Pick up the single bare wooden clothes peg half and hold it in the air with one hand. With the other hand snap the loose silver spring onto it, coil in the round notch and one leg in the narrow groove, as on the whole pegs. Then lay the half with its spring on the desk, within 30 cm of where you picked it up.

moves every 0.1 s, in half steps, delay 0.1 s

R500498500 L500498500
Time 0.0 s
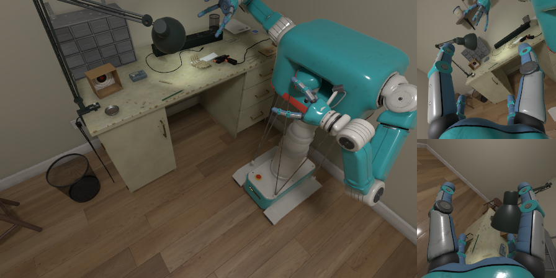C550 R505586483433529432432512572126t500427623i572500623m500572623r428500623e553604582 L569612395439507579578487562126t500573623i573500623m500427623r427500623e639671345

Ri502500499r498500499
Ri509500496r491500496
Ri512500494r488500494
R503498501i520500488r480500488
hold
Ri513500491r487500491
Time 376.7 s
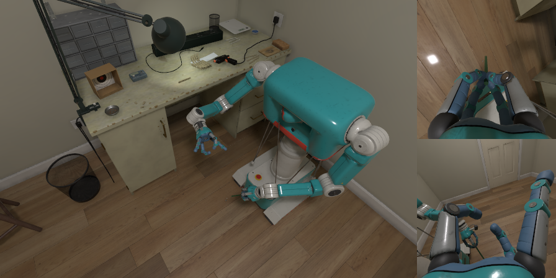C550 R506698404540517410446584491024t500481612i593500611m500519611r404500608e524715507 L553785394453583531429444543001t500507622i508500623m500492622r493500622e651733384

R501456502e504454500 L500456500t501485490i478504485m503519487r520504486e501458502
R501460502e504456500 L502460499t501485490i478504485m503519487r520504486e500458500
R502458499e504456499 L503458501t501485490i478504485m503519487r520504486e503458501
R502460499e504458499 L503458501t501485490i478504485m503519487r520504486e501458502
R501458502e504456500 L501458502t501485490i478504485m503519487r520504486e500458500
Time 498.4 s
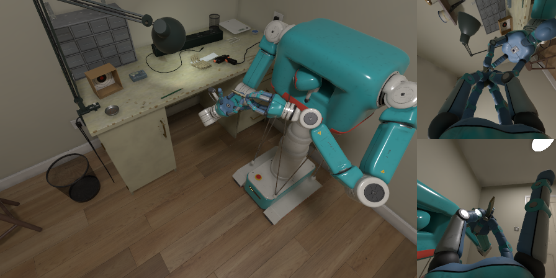C550 R532628412557424470496534406009t500489622i593500612m500511621r406500610e549680483 L539625409410498544517591539003t500508622i505500622m500491623r495500623e630659337

Rt500499501i504500496m500502501r498500498 Li471497474m499537463r531497473
Rt500503498i502500498m500496498r501500502 Li471497474m499537463r531497473
Rt500502501i504500496m500499502r498500499 Li471497474m499537463r531497473
Rm500499502 Li471497474m499537463r531497473
Rm500499502 Li471497474r531497473
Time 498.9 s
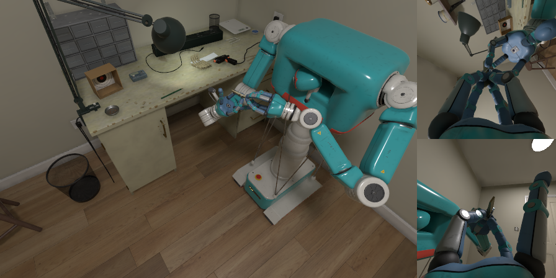C550 R532628412557424470496534406005t500491622i592500613m500510622r405500609e549680483 L539625409410498544517591539003t500508622i505500622m500491623r495500623e630659337

Rt500503501m500497501 Li471497474r531497473
Rt500504500m500495500 Li471497474r531497473
Rt500504500m500495500 Li471497474r531497473
Rt500502498m500495497 Li471497474r531497473
Rt500505496i501500499m500490493r503500502 Li471497474r531497473
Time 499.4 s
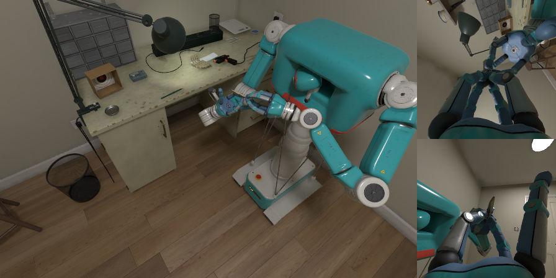C550 R532628412557424470496534406002t500493624i592500612m500509625r404500609e549680483 L539625409410498544517591539003t500508622i505500622m500491623r495500623e630659337

Ri499500501r505500504 Li471497474r531497473
Rt500507497i497500502m500490495r505500504 Li471497474r531497473
Rt500506498i497500502m500493497r505500504 Li471497474r531497473
Rt500505498i498500501m500495498r505500504 Li471497474r531497473
Ri498500501r505500504 Li471497474r531497473
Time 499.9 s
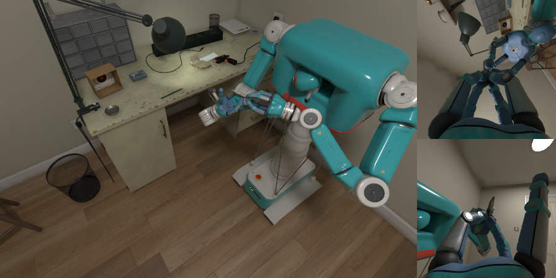C550 R532628412557424470496534406001t500493623i588500615m500508623r410500613e549680483 L539625409410498544517591539003t500508622i505500622m500491623r495500623e630659337

Rt500504498i498500501m500493497 Li471497475r531497474
Ri498500501r502500501 Li471497475r531497474
Rr499500499 Li471497474r531497473
Li471497474r531497473
Rr501500500 Li471497474r531497473
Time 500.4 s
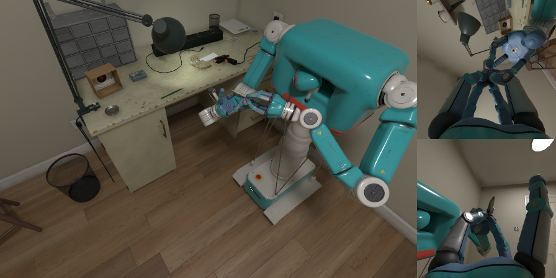C550 R532628412557424470496534406001t500493623i586500616m500508624r413500616e549680483 L539625409410498544517591539003t500508622i505500622m500491623r495500623e630659337

Rt500505497i501500500m500492496r501500500 Li471497474r531497473
R501498502501506502500t500508495i499500501m500487493r503500502 Li471497474r531497473
R501498504504516505500t500511493i495500503m500484490r504500503 Li471497474r531497473
R502498506507528508500t500511494i495500503r505500503 Li471497474r531497473
R505500507509538512500i495500503m500484490r506500503 Li471497474r531497473
R505500507510544516500i495500503r505500503 Li471497475r531497473
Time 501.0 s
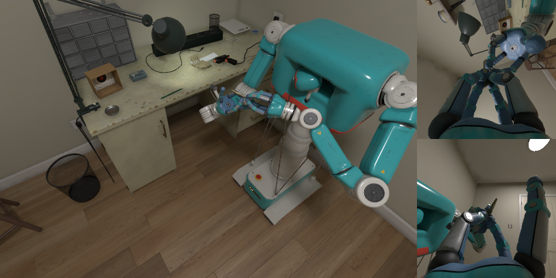C550 R532628413555427458480537409000t500494623i583500618m500507623r418500618e552683489 L539625409410498544517591539003t500508622i505500622m500491623r495500623e630659337

R505498507512546521500t500512493m500481488r505500503 L501496502500500500500t500475481i469497473m499538461r532497471
R505496507515548524500t500514491m500478485r504500502 Lt500472477i466497467m500540455r535497465
R505494507515548524500t500516489i498500501m500474481 Lt500470473i464498461m500542449r538498459
R507494506516550526500t500517488m500471478 Lt500469472i463498458m500542446r539498456
R508496504518550525500t500518487m500469475r501500500 Li463498459r539498456
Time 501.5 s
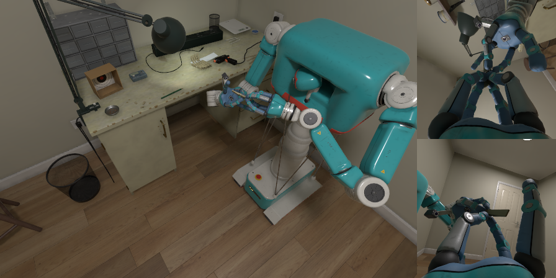C550 R533628414542445428436539433000t500496622i578500621m500508624r424500622e556687502 L539626409410498544517590539003t500508622i505500622m500491623r495500623e630659337

R508496504518550525500t500518487i499500500m500468473 Li463498459m500542448r539498456
R508496504519548523500t500517488m500467472 Li463498460r539498456
R508496504519548523500i499500500m500468473 Li463498460r539498456
R507496502518546521500t500516489i498500501e508500533 Li463498460r539498456
R505496502514536516500 Li463498460r539498456
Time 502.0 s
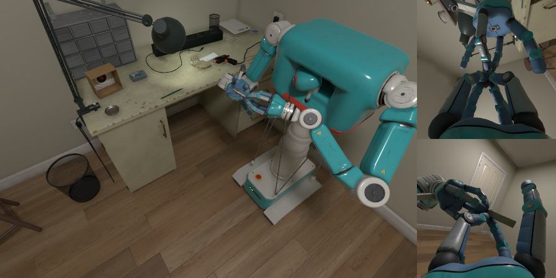C550 R534627414517464408409530471000t500498621i577500621m500508624r425500622e557687514 L539626409410498544517591539003t500508622i505500622m500492623r495500623e630658337

R503496501509526512500t500514490m500467471 Li463498460r539498456
R501498502505516507500t500511492m500471475 Lt500472477i466497467m499540455r536498463
Lt500477482i472497476m499536465r531497473
Lt500476482i471497475m499537463r532497472
Rt500514489 Li472497476m499537463r531497473
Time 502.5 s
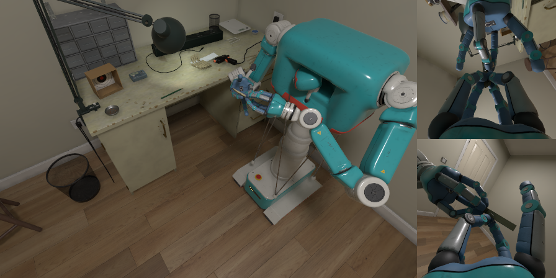C550 R534627414500472404403523493000t500500619i575500622m500506623r425500622e561688514 L539625409410498544517591539003t500508622i505500622m500492623r495500623e630658337

Lt500473479i468497471m499539458r536497466
Lt500471475i465498465m499541452r539498459
Lt500468472i463498460m500542447r541498453
R501498502504496505500 Li463498460r541498453
R499496503508490510500 Li463498460r541498453
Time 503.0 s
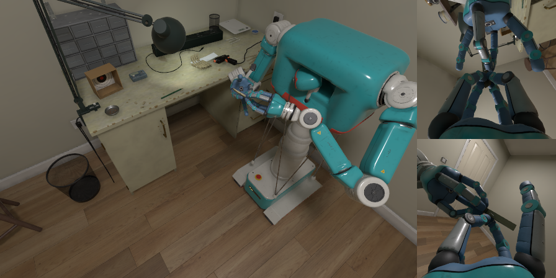C550 R534627414501472404403523492000t500501619i575500622m500506623r425500622e560688515 L539625409410498544517591539003t500508622i505500622m500492622r494500623e630659337

R497496503514482516500 Li463498460r540498453
R496496501518474521500 Li463498460r540498453
R495494504518476519500 Li463498460m499542448r540498453
R497494503512482515500 Lt500471476i466498467m499540455r538498460
R499496503507492508500 Lt500473479i468497472m499538460r536498465
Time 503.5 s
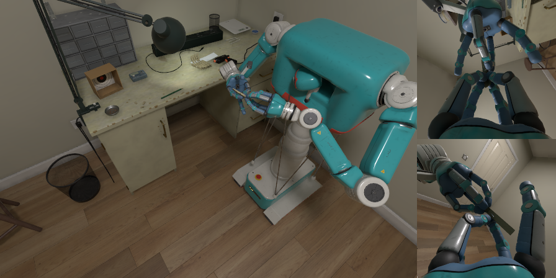C550 R534627414521487403403512478000t500501619i575500622m500507623r425500622e543680518 L539625409410498544517591539003t500508622i505500622m500492622r495500623e630659337

R501496502503498503500 Lt499473478i468497471m499539458r536498464
Li468497471m499539459r536498464
R501498502 Li468497470m499539458r537498463
Lt499474480i470497474m499537462r535497467
Lt499472477i467498469m499540457r537498462
Lt499468471i463498460m499542448r541498452
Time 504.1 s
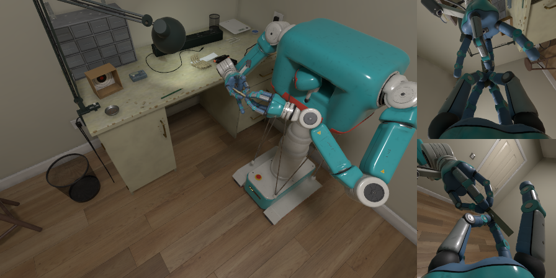C550 R534626414525491404404509474000t500501619i575500622m500507623r425500622e539678518 L539625409410498544517591539003t500508622i505500622m500492622r494500623e630659337

R501498502499496498500 Li463498460m499542448r541498452
R499498503500490494500 Li463498460m499542448r541498452
R496498501500482487500 Li463498461m499542449r541498452
R494498502500474483500t500513490 Lt499469472i463498461m499542449r541498452
R494496502502470482500 Lt499469472i463498461m499542449r541498452
